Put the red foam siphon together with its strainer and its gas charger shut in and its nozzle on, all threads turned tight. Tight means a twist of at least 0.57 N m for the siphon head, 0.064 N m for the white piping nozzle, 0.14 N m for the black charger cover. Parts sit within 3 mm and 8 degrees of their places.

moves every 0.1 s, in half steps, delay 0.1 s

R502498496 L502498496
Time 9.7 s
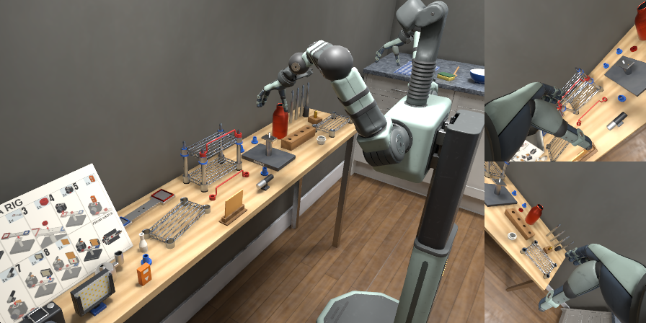C529 R670633719500600500418500557081t513490603i518589604m503590605r489590602e675579648 L533641602500600499581499442080t513510603i518411604m503411605r489410602e565578521

R502492496 L502494496
R500478496e499482502 L502480496e499482502
R500462496e497464501 L500462496e499464502
R502452496e499456502 L500452496e499456502
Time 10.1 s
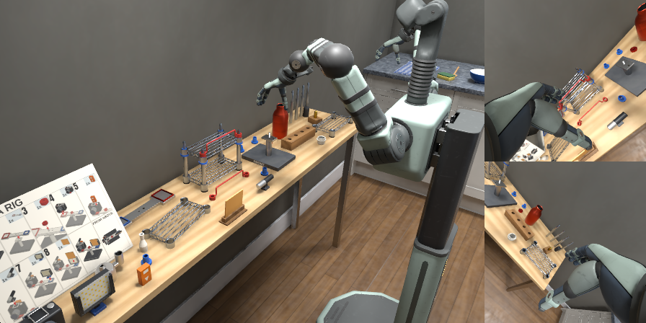C529 R670629719500600499418501557081t513490603i518589604m503590605r489590602e675575647 L533637602500600499581499442080t513510603i518411604m503411605r489410602e565574521

R502454496e501458503 L500456496e498458504
R502464496e497460503 L501464498e496462505
R499480497e497476503 L501482498e497478503
R499494497e497494503
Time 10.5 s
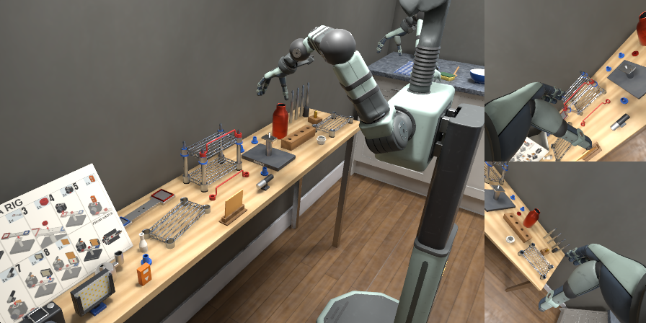C529 R670621719500600500418500557081t513490603i518589604m503590605r489590602e675567648 L533629602500600499581499442080t513510603i518411604m503411605r489410602e564567522

hold
hold
hold
hold
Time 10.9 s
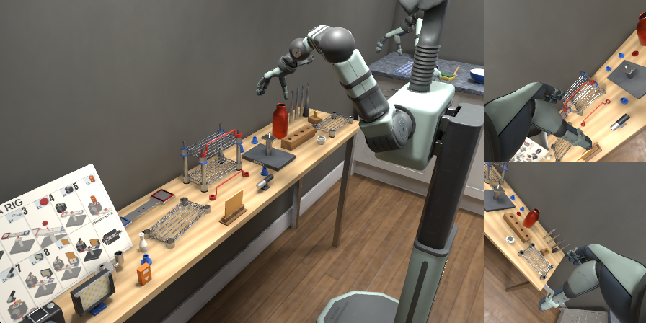C529 R670622719500600499418501557081t513490603i518589604m503590605r489590602e675567648 L532630602500600499581499442080t513510603i518411604m503411605r489410602e564567522

B506500498
B518499494
B530499489
B537499487
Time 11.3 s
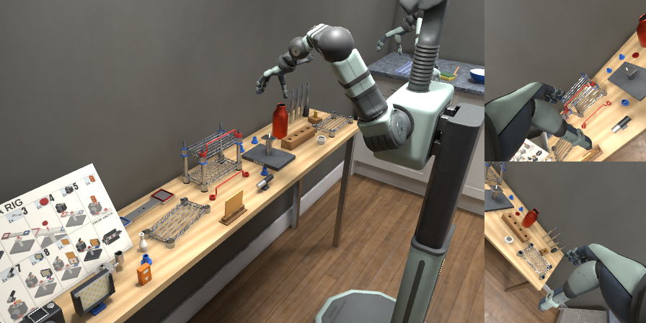C529 R669621722500600500419500559081t513490603i518589604m503590605r489590602e671567652 L530629607500600500580500440080t513510603i518411604m503411605r489410602e559567527

B536499487
B527499491
B512499496
hold
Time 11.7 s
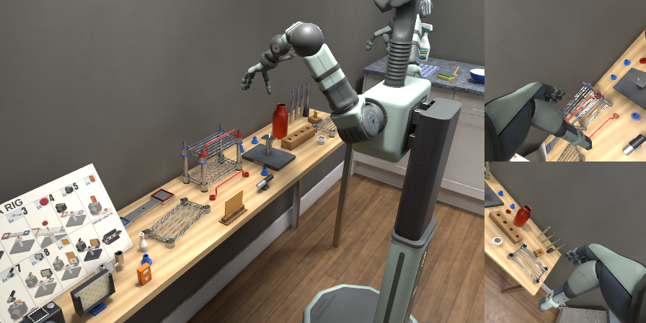C529 R660622732501600499420502561081t513490603i518589604m503590605r489590602e665567658 L518631621501600498579498438080t513510603i518411604m503411605r489410602e549567536

hold
hold
hold
hold
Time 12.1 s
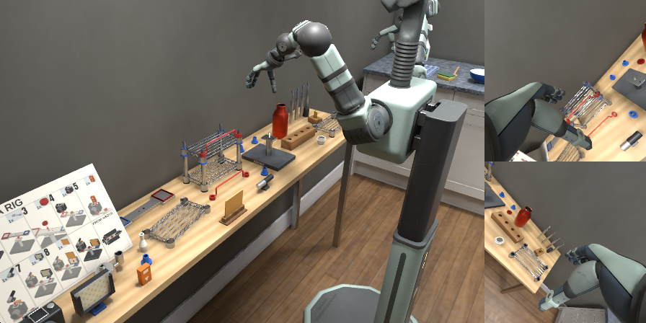C529 R665621728500600500421500561081t513490603i518589604m503590605r489590602e665567657 L523629617500600500578500438080t513510603i518411604m503411605r489410602e550567536

hold
hold
hold
hold
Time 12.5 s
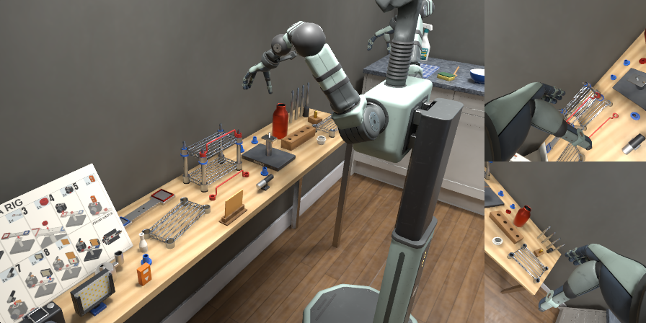C529 R663622730500600499420501561081t513490603i518589604m503590605r489590602e665567658 L520630619500600499579499438080t513510603i518411604m503411605r489410602e549567536

R477516484t500501500i500499500m500499500r500499500e473492491
R444538478t500504501i500496501m500495500r500495500e442484484 L498502499
R421552471500506500500t500508501i500492501m500492500r500492500e415486481 L493504501
R416554467500514500500t500510501i500490501m500490500r500490500
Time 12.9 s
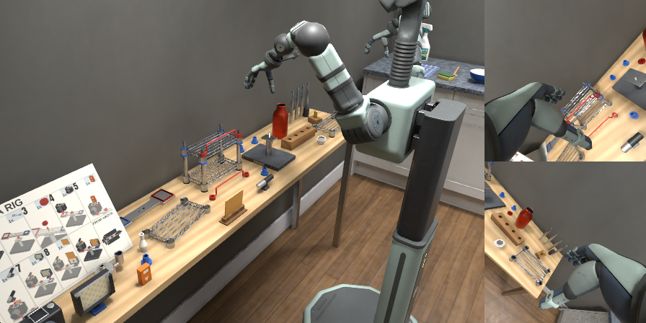C529 R656627726500600500421500561081t513492604i518586605m503587605r490587602e660565656 L521630618500600499579499438080t513510603i518411604m503411605r489410602e549567536

R415556464500522500500t500511500i500489500m500489500r500490500
R421554462500526500500t500504501i500499500m500499500r500495500
R425556462500528500500t501518500i500491500m500495500r500495500
R424558464502530501500t500502500i500499500m500498500r500498500
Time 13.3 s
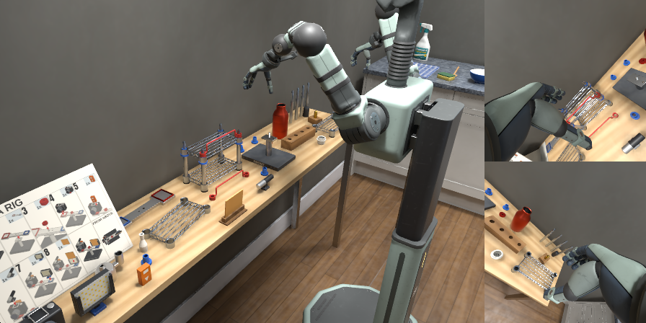C529 R636641719500600499434501575059t513505605i518576606m503578605r490576602e633565648 L521630618500600499579499438080t513510603i518411604m503411605r489410602e549567536

R422562465502530501500t500500499i500497500m500495500r500497500
R423564467500528500500t500504499i500496500m500496500
R430570470500528500500t501521497i500487499m500493499
R437578473500528500500t500501500i500500499m500499500
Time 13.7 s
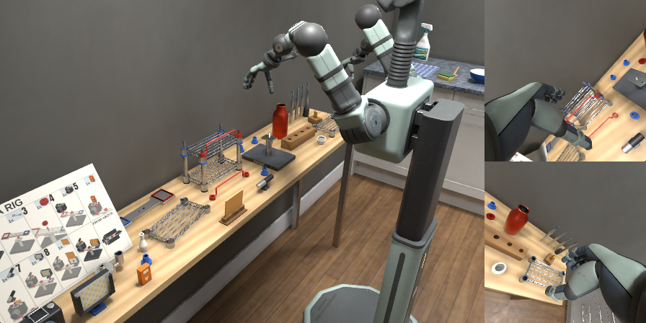C529 R621653713500600500450500586049t513510605i518570606m503572605r490573602e618570641 L521630618500600499579499438080t513510603i518411604m503411605r489410602e549567537

R446584475500530500500t499492500i500505500e436548473
R455588479499530502500e458536482
R463592484501528503500e470532498
R471598488502528501500t500497500m500501500e475534513
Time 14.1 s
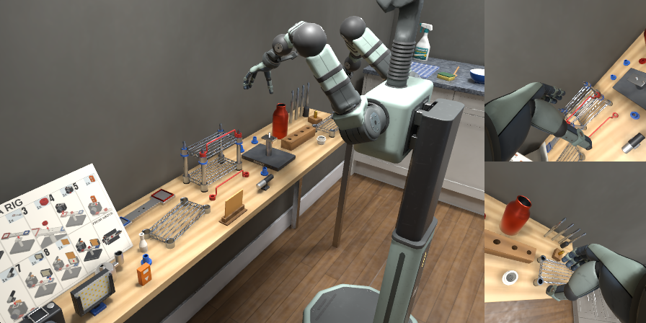C529 R609674708500600500472500596052t512507604i518573606m503572605r490573602e603581636 L521630618500600499579499438080t513510603i518411604m503411605r489410602e549567536

R478600491500530500500e479538528
R483602493500528500500e483544541
R486602496502524501500e488550554
R487600495502520501500e490556559
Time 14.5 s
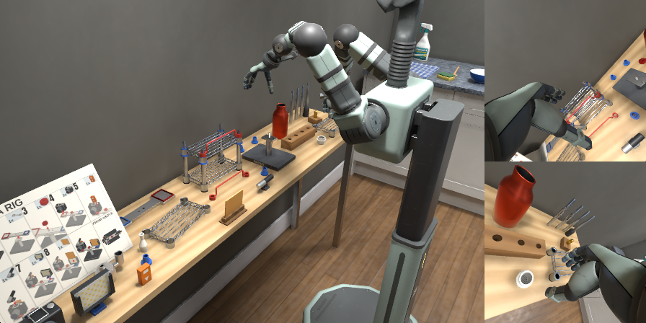C529 R605697707500600499491501600054t512506604i518573606m503573605r490573602e599590644 L520630618500600499579499438080t513510603i518411604m503411605r489410602e549567536

R490586493e488560545
R493568495
R497538497
hold
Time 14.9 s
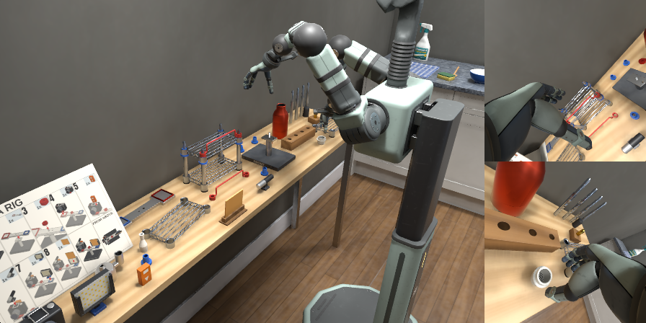C529 R603711706500600500496500600054t512506604i518573606m503573605r490573602e597600651 L521630618500600499579499438080t513510603i518411604m503411605r489410602e549567536

hold
hold
hold
hold
hold
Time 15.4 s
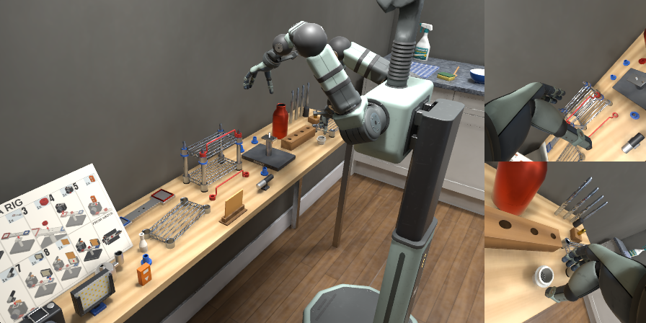C529 R603711706500600500496500600054t512506604i518573606m503573605r490573602e597600651 L521630618500600499579499438080t513510603i518411604m503411605r489410602e549567536

R503498499500502500500
hold
R501498498500500500500
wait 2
R500508500500514500500
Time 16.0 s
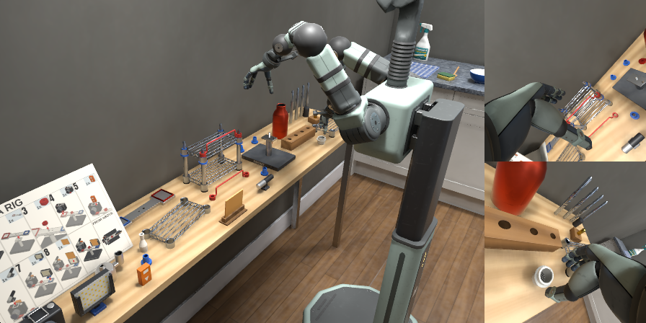C529 R603711706500600500497500600054t512506604i518573606m503573605r490573602e597600651 L521630618500600499579499438080t513510603i518411604m503411605r489410602e549567536

R497518501500530500500
R497522501500536500500
R497522501502534501500
R497524501502520501500
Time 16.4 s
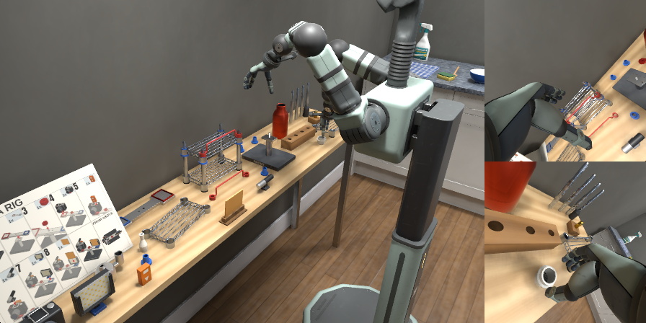C529 R602715707500600500517500599054t512506604i518573606m503573605r490573602e595605650 L521630618500600499579499438080t513510603i518411604m503411605r489410602e549567536

R497524501
R500522500
R503518499
R503508499500500500500
